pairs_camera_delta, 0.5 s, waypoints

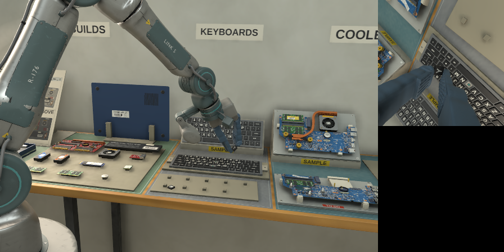R 125 61 1022, 42 73 54, -88 47 5, 14. Base. Camera 427, 2 -96 -27

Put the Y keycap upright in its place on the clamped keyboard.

position x=-32 y=-1 z=+44 rotation rx=-29.9 ry=-43.9 rz=-0.4 grip=-2 | base forward=+0 left=+0 turn_left=+0.0
